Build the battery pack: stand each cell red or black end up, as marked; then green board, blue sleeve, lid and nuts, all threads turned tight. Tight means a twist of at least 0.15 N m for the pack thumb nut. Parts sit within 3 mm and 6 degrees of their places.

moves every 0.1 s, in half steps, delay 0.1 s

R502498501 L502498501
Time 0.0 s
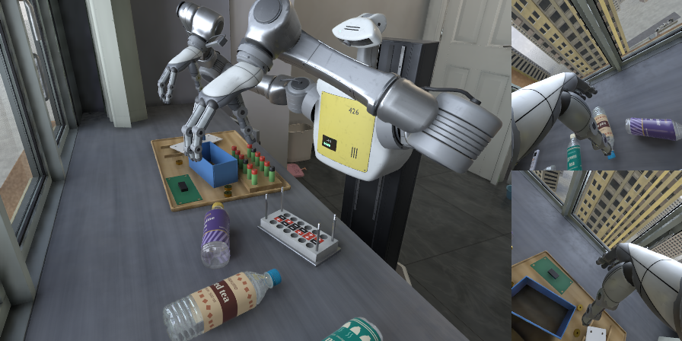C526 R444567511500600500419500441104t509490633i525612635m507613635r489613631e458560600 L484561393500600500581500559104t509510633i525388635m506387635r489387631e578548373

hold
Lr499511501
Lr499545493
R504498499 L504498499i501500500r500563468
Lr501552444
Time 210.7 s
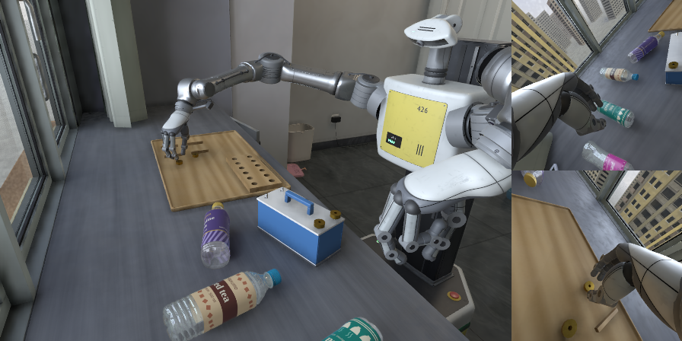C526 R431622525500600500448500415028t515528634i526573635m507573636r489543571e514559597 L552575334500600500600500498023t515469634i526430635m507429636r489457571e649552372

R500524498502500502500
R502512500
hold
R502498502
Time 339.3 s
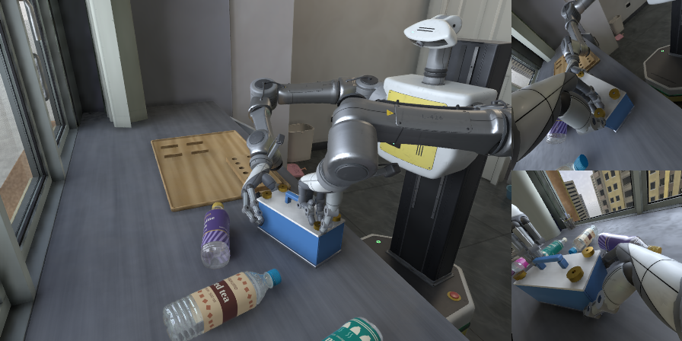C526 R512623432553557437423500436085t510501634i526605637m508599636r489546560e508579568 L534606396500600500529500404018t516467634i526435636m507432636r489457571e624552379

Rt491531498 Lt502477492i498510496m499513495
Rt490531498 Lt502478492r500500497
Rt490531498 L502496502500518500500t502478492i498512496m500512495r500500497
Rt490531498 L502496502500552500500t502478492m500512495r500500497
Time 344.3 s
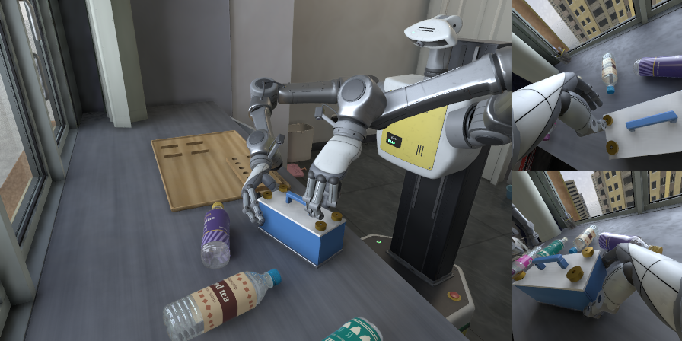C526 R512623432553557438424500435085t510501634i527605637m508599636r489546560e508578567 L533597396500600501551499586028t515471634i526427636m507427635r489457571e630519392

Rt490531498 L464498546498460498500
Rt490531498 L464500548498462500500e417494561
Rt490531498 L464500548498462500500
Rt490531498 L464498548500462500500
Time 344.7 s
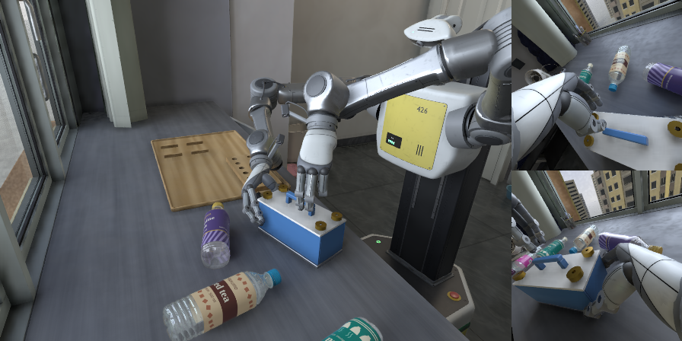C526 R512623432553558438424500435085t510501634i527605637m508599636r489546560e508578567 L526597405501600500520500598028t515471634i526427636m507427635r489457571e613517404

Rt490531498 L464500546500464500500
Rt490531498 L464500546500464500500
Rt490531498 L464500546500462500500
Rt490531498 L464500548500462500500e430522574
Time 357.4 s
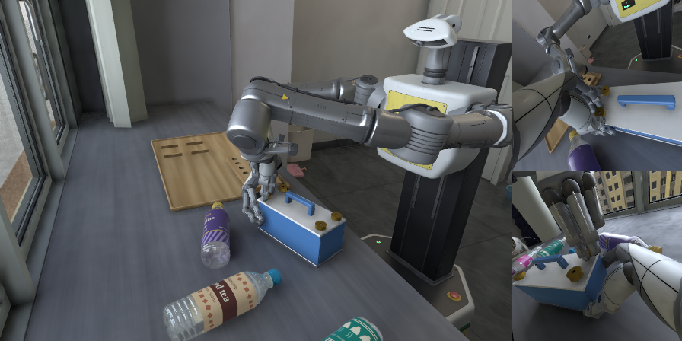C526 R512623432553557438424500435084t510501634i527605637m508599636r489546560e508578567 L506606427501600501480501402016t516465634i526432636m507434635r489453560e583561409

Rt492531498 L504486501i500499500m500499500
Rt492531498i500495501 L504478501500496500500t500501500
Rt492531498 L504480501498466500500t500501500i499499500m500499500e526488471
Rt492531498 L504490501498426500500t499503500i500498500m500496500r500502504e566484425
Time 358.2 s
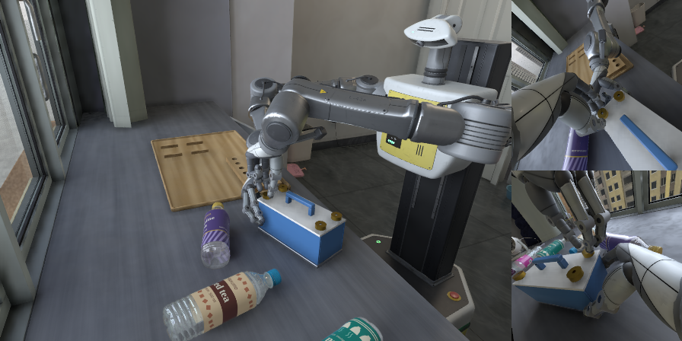C526 R512623432553558438424500435084t510501634i527605637m508599636r489546560e508578567 L507603427502600499551499414023t515469634i526429636m507429635r489455566e600554393

Rt492531498 L505498505502402502500t500501500r500501504
Rt492531498 L505498505502408502500r500501502e535424511
Rt492531498 L503498505500412502500
Rt492531498 L503498505500414502500
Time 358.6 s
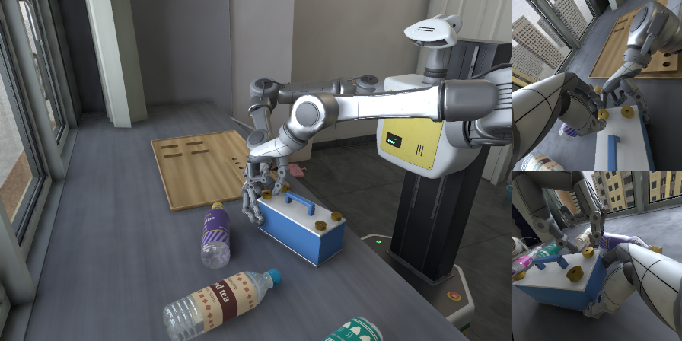C526 R512623432553557438424500435084t510501634i527605637m508599636r489546560e508578567 L507603427502600501595499468025t515470634i526429636m507429635r489456571e612539390

Rt492531498i499495501 L504500503500412502500
Rt492531498 L504500503500406500500
Rt492531498 L501498504498400500500e451476550
Rt492531498 L500498502496396499500
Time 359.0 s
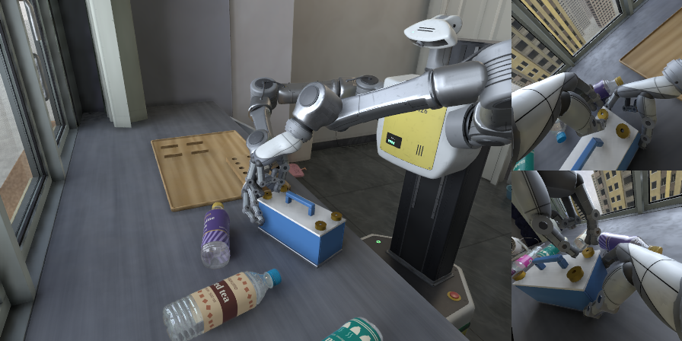C526 R512623432553558438424500435084t510501634i526605637m508599636r489546560e508578567 L507603427501600502594498534025t515470634i526429636m507429635r489457571e611530396

Rt492531498 L499498504496396499500e432478578
Rt492531498 L502500502498396500500
Rt492531498 L502496502496396499500
Rt492531498 L502498502496396497500e425508591
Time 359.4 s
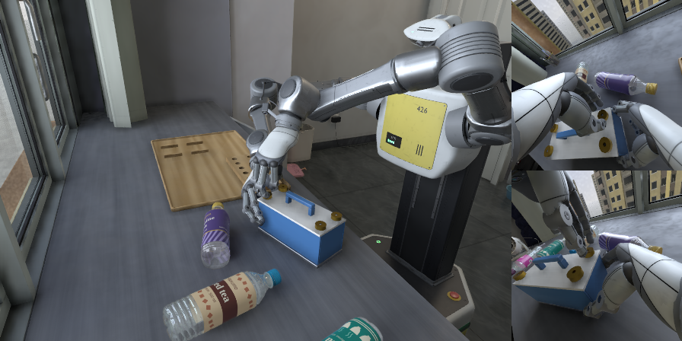C526 R512623432553557438424500435084t510501634i526605637m508599636r489546560e508578567 L507603427500600502545498589025t515470634i526429636m507429635r489457571e599525410

Rt492531498 L501498504496396497500
Rt492531498 L501498504498396498500
Rt492531498 L502502502498404498500
Rt492531498i501495501 L504512503498438498500
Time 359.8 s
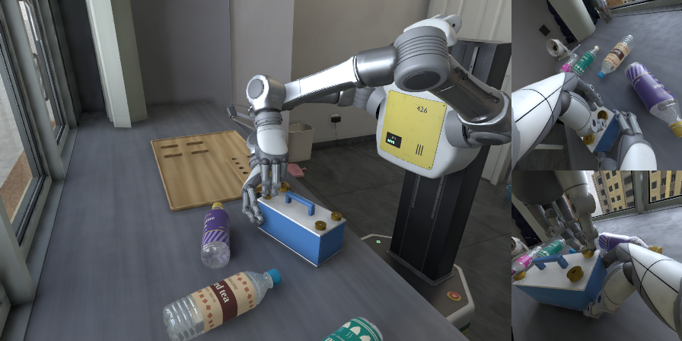C526 R512623432553557438424500435084t510501634i526605637m508599636r489546560e508578567 L506603427500600501472499596025t515470634i526429636m507429635r489457571e585528427

Rt491531498 L504520503498476498500
Rt491531498 L504516499
Rt491531498
Rt491531498
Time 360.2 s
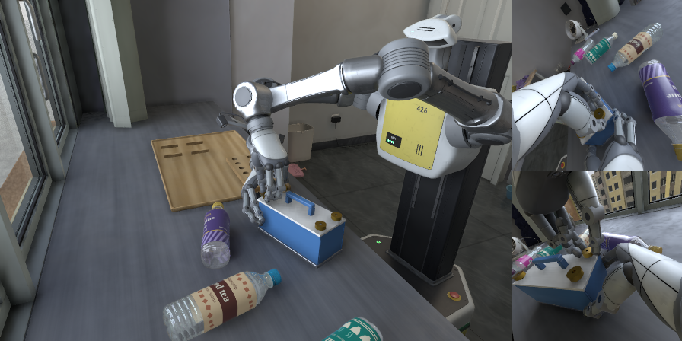C526 R512623433553557438424500435084t510501634i527604637m508599636r489546560e508578567 L506606427501600500454500589025t515470634i526429636m507429635r489457571e579534432

Rt491531498
Rt491531498 L504498501t500499500i500503500m500502500
Rt491531498 Lt501496500i500506499m500505500
Rt492531498 Li500506499m500505500
Rt492531498 Lt501496500i499506500m500505500
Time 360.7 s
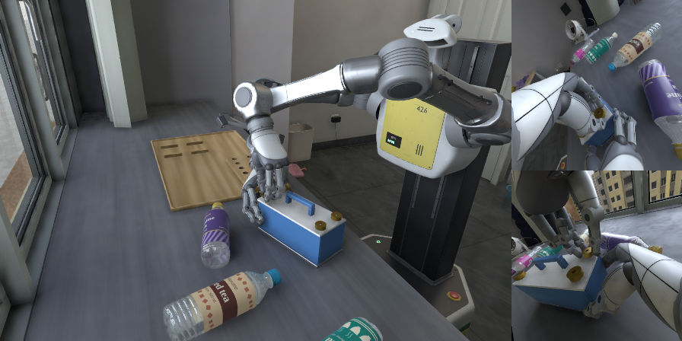C526 R512623433553557438424500435084t510501634i527604637m508599636r489546560e508578567 L507606428501600500454500589019t516468634i526433635m507432635r489457571e579534432

Rt492531498 Lt499500500i499501500m500501500
Rt492531498 Lt500494498i499503498m500503498r500500499
Rt492531498 Lt501487496i499506497m500506497r500500497
Rt492531498 Lt501484495i499508497m500508496
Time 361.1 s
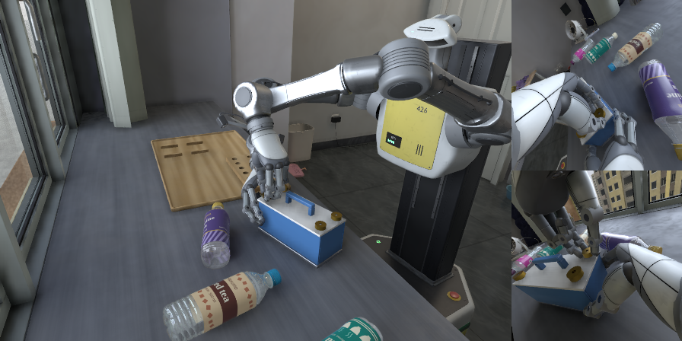C526 R512623433553557438424500435084t510501634i527604637m508599636r489546560e508578567 L507606428501600500454500589017t516467634i526434635m507434635r489457570e579534432

Rt492531498 L504498501500506500500t501485496r500500497e501498504
Rt492531498i500495501 L504496499500542502500t501485496i498508498r500500497
Rt492531498 L504496499500580502500t501486496r500500497
Rt492531498 L505498497502600500500t501486496r500500497
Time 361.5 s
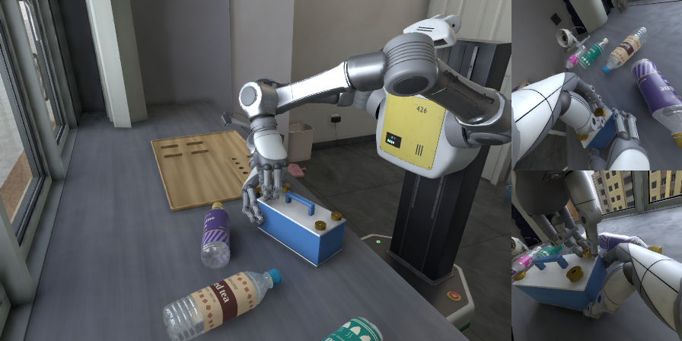C526 R512623433553557438424500435084t510501634i527604637m508599636r489546560e508578567 L506606428500600500474500596015t516466634i526434635m507434635r489456566e581531430

Rt492531498 L505498497502604500500t501485495r500499497e560478424
Rt492531498 L504498499502604500500t501485495r500499497
Rt492531498 L506498499502604500500t501485496r500499497
Rt492531498 L505498497502604500500t501485496m499507498r500499498e566514415
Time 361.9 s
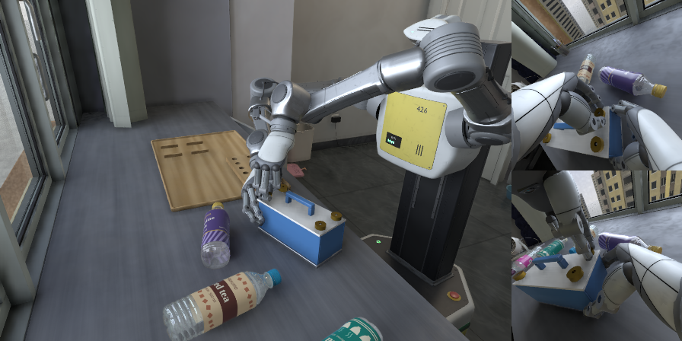C526 R512623433553557438424500435084t510501634i527604637m508599636r489546560e508578567 L507606428501600500556499583015t516466634i526434635m507434635r489455562e597526410

Rt492531498 L505498497502604502500t500485495
Rt492531498 L505498497504602503500t500485495r500498499e559526430
Rt492531498 L505498495504602501500t500486495m500507497
Rt492531498 L505498497502596500500t500486496
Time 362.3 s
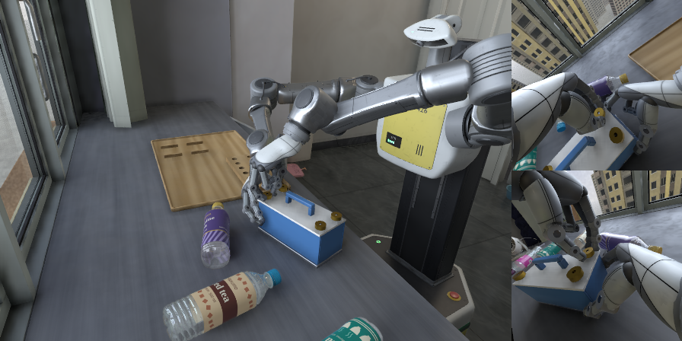C526 R512623433553557438424500435084t510501634i527604637m508599636r489546560e508578567 L507606428501600500595499531014t516465634i526434635m506434635r489454560e607529399

Rt492531498 L503498496502588502500t500487496i499509497
Rt492531498 L501498496502584502500t500487496e504550470
Rt492531498 L501498496502584500500t500487496e489596461
Rt492531498 L501498496502586498500t500486496e476624465
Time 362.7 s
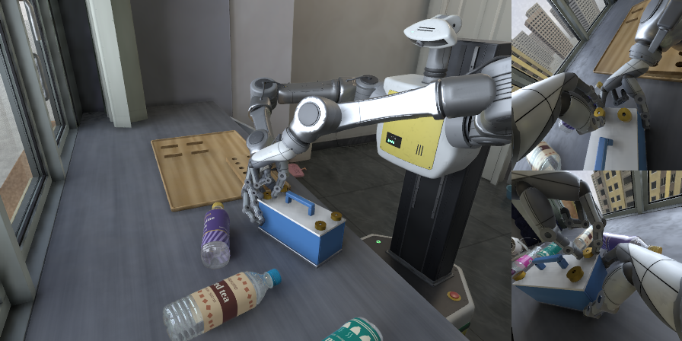C526 R512623433553557438424500435084t510501634i527604637m508599636r489546560e508578567 L507606428501600499594499467014t516465634i527434635m506434635r489453560e613535391

Rt492531498 L501498494502594498500t500486496
Rt492531498 L501498496502600498500t499486496
Rt492531498 L500498498502604498500t499487496
Rt492531498 L500498498502604498500t499487496
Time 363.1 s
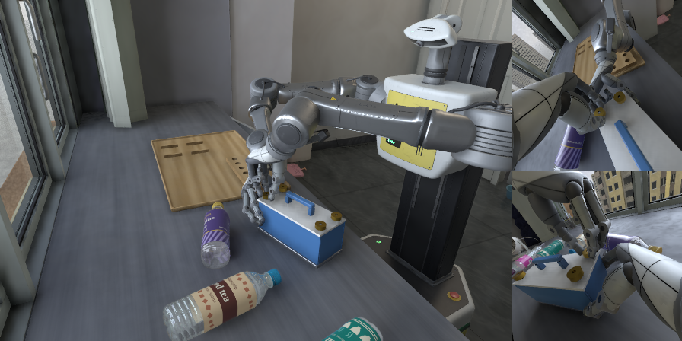C526 R512623432553558438424500435084t510501634i527604637m508599636r489546560e508578567 L507606427501600499551499414014t516464634i527434635m506434635r489453560e605556389

Rt492531498 L502500500502604498500t499487496e396526596
Rt492531498 L502500500502596498500t499488496e400506613
Rt492531498 L504498501500558498500t499488496
Rt492531498 L504498501500522498500t499488496i497510497
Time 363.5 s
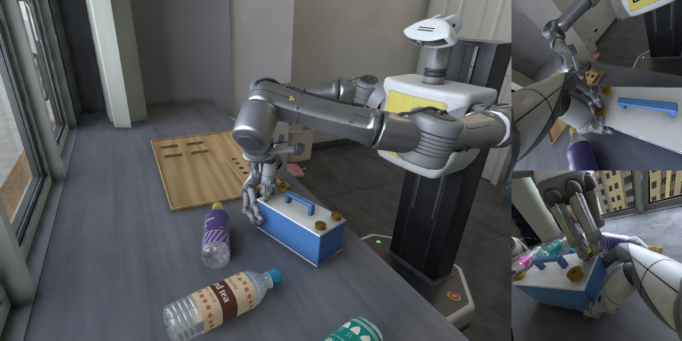C526 R512623432553557438424500435084t510501634i527604637m508599636r489546560e508578567 L506606427500600501484501401014t516464634i527434635m506434635r489453560e586561405

Rt492531498i499495501 Lt499487496
Rt492531498 Lt499487496i498509497
Rt492531498 Lt499491497i499507498m500505498
Rt492531498 L504496501t500497499i500502499m500502499
Rt492531498 L504492501t500501500i500499500m500499500
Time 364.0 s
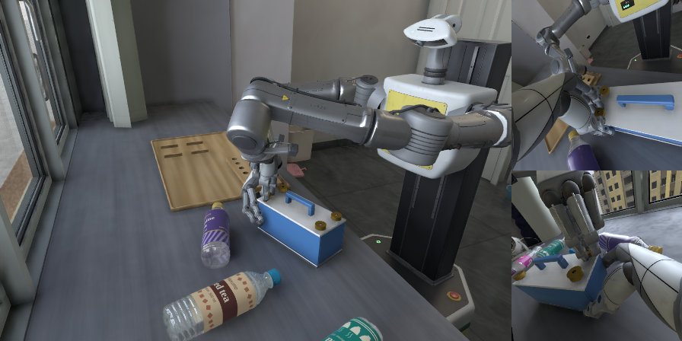C526 R512623432553558438424500435084t510501634i526604637m508599636r489546560e508578567 L506606427501600501479501402014t516464634i526433635m506434635r489453560e583561409

Rt492531498 L504484501
Rt492531498 L504478501500490500500t500501500i499500500
Rt492531498 L504484501498452500500t500502500i499499500m500499500e542490453
Rt492531498 L504492499498416500500t499504500i500497500m500496500r500502504e575484417
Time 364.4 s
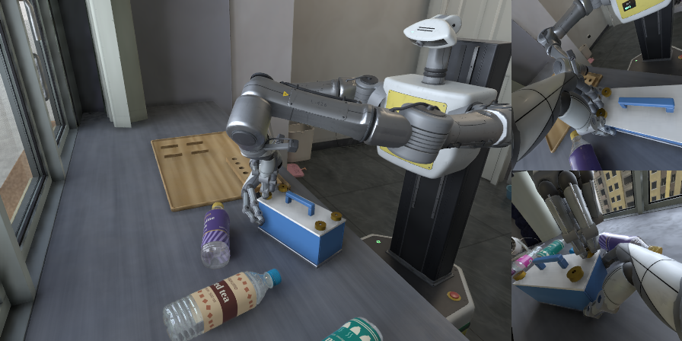C526 R512623433553557438424500435084t510501634i526604637m508599636r489546560e508578567 L506604427501600501482501402017t516465634i526432636m506433635r489453560e583560408

Rt492531498 L509496498500400500500i500497500r500501505e593478412
Rt492531498 L506498499502396502500r500501506e592468426
Rt492531498 L504498501502394502500m501499500r500501506
Rt492531498i501495501 L504498503502396502500r500501505
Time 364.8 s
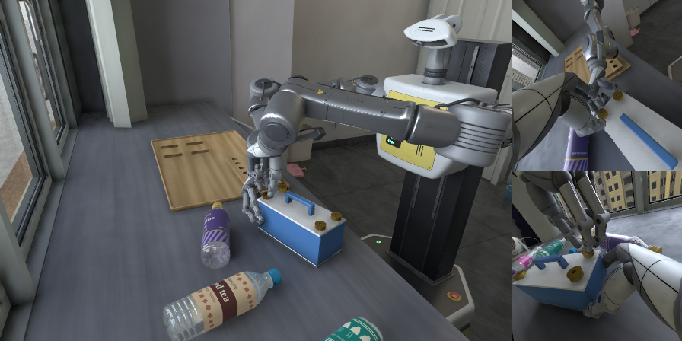C526 R512623433553558438424500435084t510501634i526604637m508599636r489546560e508578567 L507603427502600499547498412024t515469634i526429636m506429635r489455565e601554392

Rt492531498 L505498505500404502500t500501501r500501504e547424497
Rt492531498 L505498505500410502500r500501502e531412518
Rt492531498 L504498503500414502500
Rt492531498 L504498503500414502500
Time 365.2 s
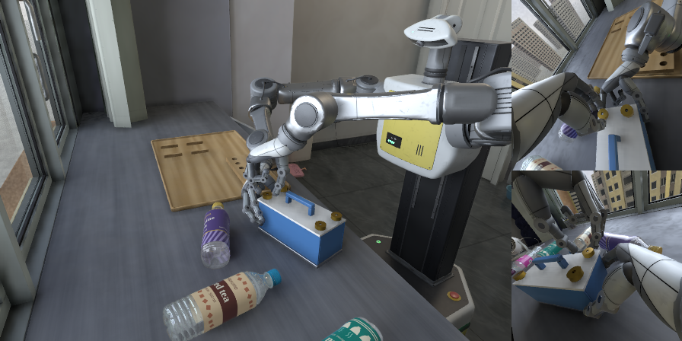C526 R512623433553557438424500435084t510501634i526604637m508599636r489546560e508578567 L507603427502600500594498465025t515470634i526429636m507429635r489456571e612538390

Rt491531498 L502500502498410502500
Rt492531498 L502498502498404502500e465472542
Rt492531498 L502498502498398502500
Rt492531498 L501498504498396502500e438476567
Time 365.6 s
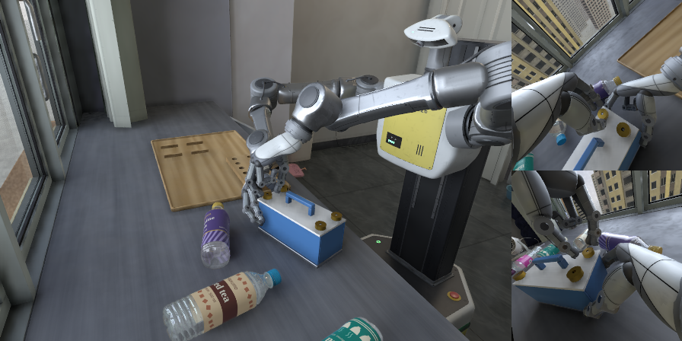C526 R512623432553557438424500435084t510501634i526604637m508599636r489546560e508578567 L507603427501600502592498539025t515470635i526429636m507429635r489456571e608528399

Rt492531498 L499498504498396500500
Rt492531498 L500498502496396499500e426490587
Rt492531498 L502498502496396497500
Rt492531498 L502496502496396497500e425512591
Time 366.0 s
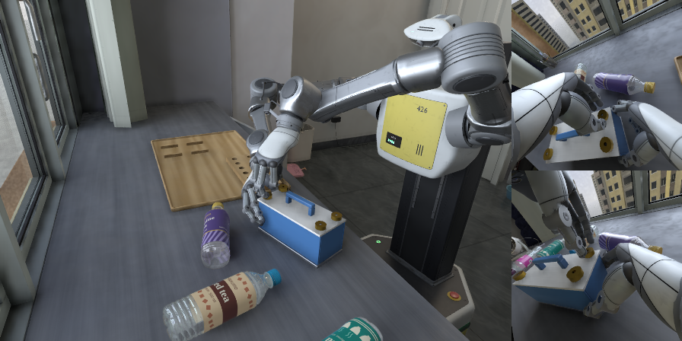C526 R512623432553557438424500435084t510501634i526604637m508599636r489546560e508579567 L507603427500600502549498587025t515470635i526429636m507429635r489456571e598525411

Rt492531498 L502498502496396497500e428518596
Rt492531498 L502498502496396497500
Rt492531498 L502502502498410498500
Rt492531498 L504516503498450498500e462540539
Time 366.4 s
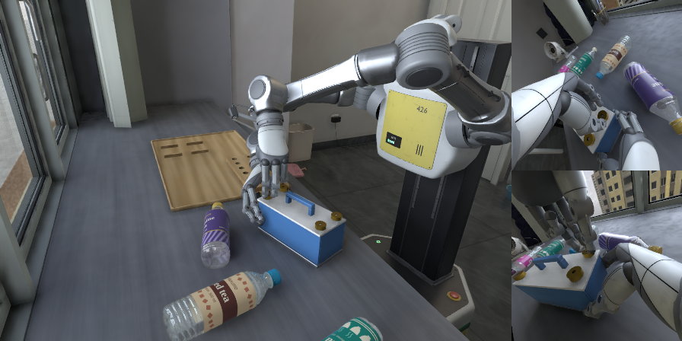C526 R512623433553557438424500435084t510501634i527604637m508599636r489546560e508579567 L507603427500600501475499597025t515470635i526429636m507428635r489456571e584528429

Rt492531498 L504522501e480524518
Rt492531498
Rt492531498
Rt492531498
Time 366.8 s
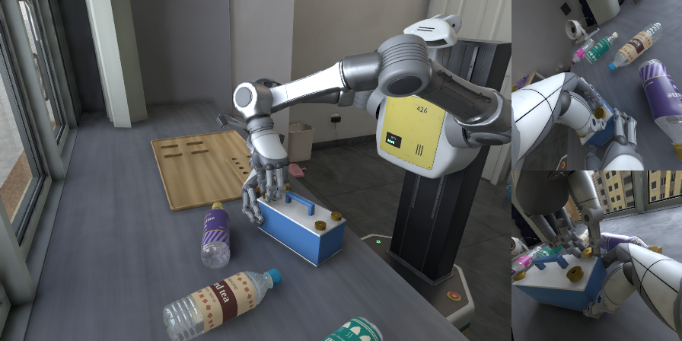C526 R512623433553557438424500435084t510501634i527604637m508599636r489546560e508578567 L507606428501600500454500589025t515470635i526429636m507429635r489456571e579532434

Rt492531498
Rt492531498 Lt501496500i500504500m500503500
Rt492531498 Lt501494500i500506500m500505500
Rt492531498 Lt501494500i500506500m500505500
Rt492531498i499495501 Lt500499500i500506500m500505500
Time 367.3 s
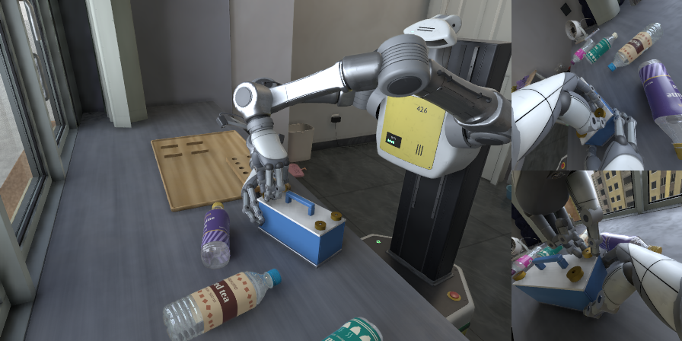C526 R512623433553557438424500435084t510501634i527604637m508599636r489546560e508578567 L507606428501600500454500589018t516467635i526433636m507432636r489456571e579532434

Rt492531498 Lt501495498i499503499m500502499
Rt492531498 Lt502482494i498508497m499507496r500500498
Rt492531498 Lt503471489i497512495m499512494r500500497
Rt492531498 Lt504467487i497515494m499514494r500500497
Rt492531498 L504498499500516502500t503469487r500500497
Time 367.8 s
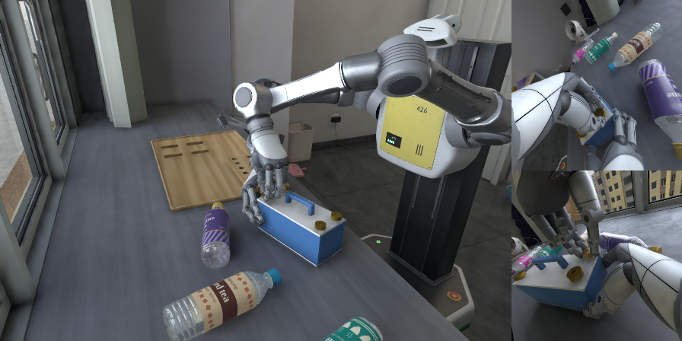C526 R512623433553557438424500435084t510501634i526604637m508599636r489546560e508578567 L507606428501600500454500589014t516465634i526435635m507434635r489456569e579532434

Rt492531498 L504498499502554502500t503469487r500500497
Rt492531498 L504498499502588500500t503469487r500500497
Rt492531498 L505498497502602500500t503470487r500499497e554470431
Rt492531498i500495501 L505498497502604500500t503469487r500499497
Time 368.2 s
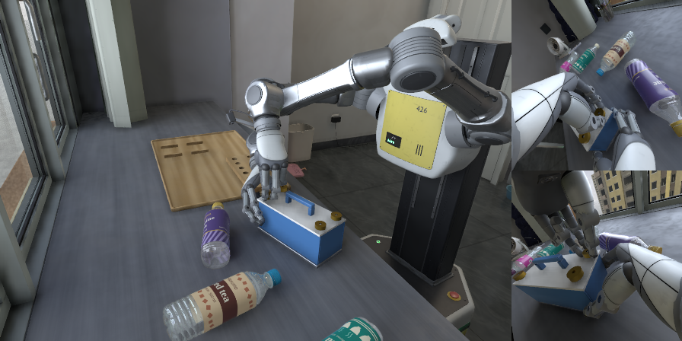C526 R512623433553557438424500435084t510501634i526604637m508599636r489546560e508578567 L507606428501600500488500599013t516465634i526435635m506435635r489456565e585528427

Rt491531498 L504498499502604500500t503469487r500499497
Rt491531498 L505498497502604502500t503469487e564504415
Rt491531498 L505498497502604502500t503469487r500499498
Rt491531498 L505498497502604500500t502469487m500512494
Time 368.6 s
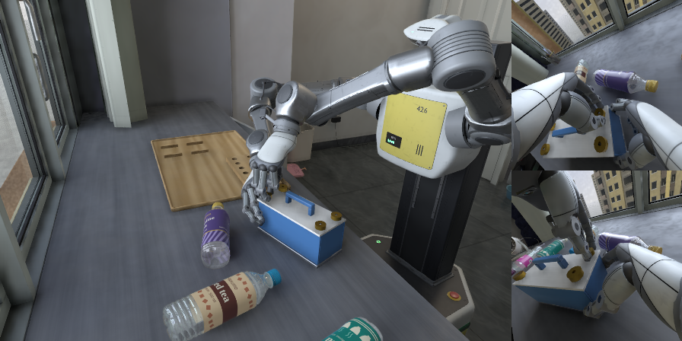C526 R512623433553557438424500435084t510501634i526604637m508599636r489546560e508578567 L507606428501600500560499580013t516465634i526435635m506435635r489455562e598524410

Rt491531498 L505500497502604500500t502470487r500499499e554530433
Rt491531498 L505498497504602501500t502470487r500499499
Rt491531498 L503498496504594501500t502470487
Rt491531498 L501498496502588502500t502471488i497517494
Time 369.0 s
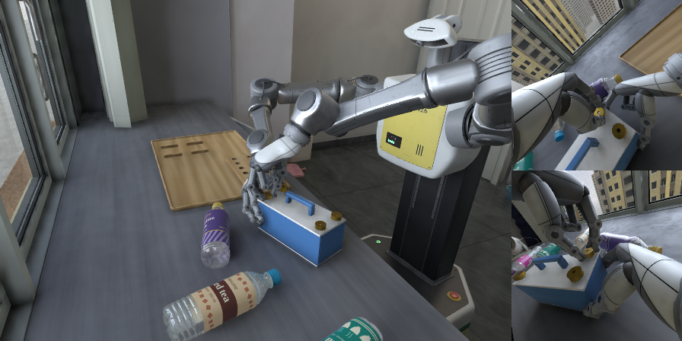C526 R512623433553558438424500435084t510501634i526604637m508599636r489546560e508578567 L507606428502600500598498518013t516464634i526434636m507434635r489454560e610529397

Rt491531498 L500498498502584502500t502471488e499568463
Rt491531498 L500498498502584500500t502471488e486610456
Rt491531498i501495501 L501498496502590500500t502471488i497516494e469624469
Rt491531498 L501500496502598500500t501471488
